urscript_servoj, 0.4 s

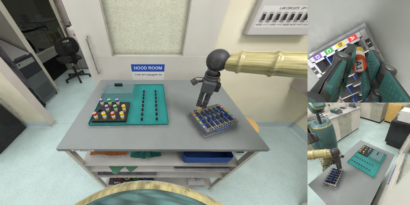R joints 121 46 67 117 109 81 -10, 642 -153 135, 0 0 -100, 97 -25 0, 19. Torso joints 558. Head 11 42. Camera 133 15 553, 73 14 -66, 19 -98 0
servoj([2.1135, 0.7955, 1.1624, 2.0366, 1.8992, 1.4055, -0.1788])
rq_move(211)
set_torso([0.558])
set_head([0.1868, 0.7257])

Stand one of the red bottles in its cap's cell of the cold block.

servoj([2.0885, 0.7929, 1.1410, 2.0488, 1.8663, 1.3726, -0.1668])
rq_move(219)
set_head([0.1882, 0.7263])
